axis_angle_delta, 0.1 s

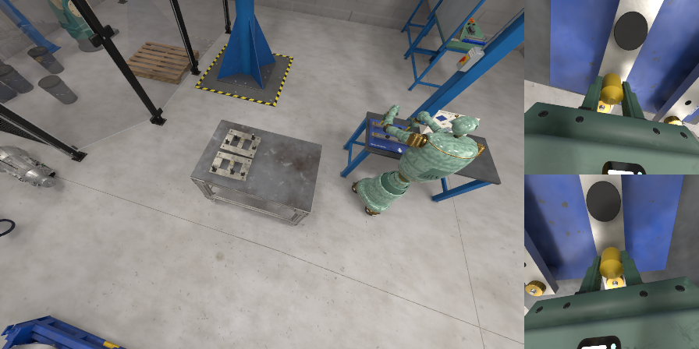R 583 -54 101, 0 0 -100, 100 0 0, 31. L 612 237 102, 0 0 -100, -100 0 0, 31. Base. Camera -1099 1381 1613, 45 6 -89, 19 -98 3

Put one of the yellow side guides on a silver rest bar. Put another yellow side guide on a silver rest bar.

right position: 0.0 -0.1 -0.8; rotation: 0.77 0.64 -0.05 0.4; gripper: 0.0
left position: 0.0 0.1 -0.8; gripper: 0.0
base: 0.0 0.0 0.0
